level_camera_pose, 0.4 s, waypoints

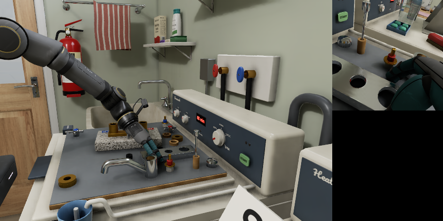R -33 304 648, 47 87 16, 32 0 -95, 72, tips 13 -3 104, 18 82 105, 4 82 105. Base. Camera 335, 0 25 97, 100 0 0
R492576412547587516532500405072t500500500i500500500m500500500 B500500500

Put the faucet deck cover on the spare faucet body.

R492576412547587516532500405060t500506500i500494500m500495500
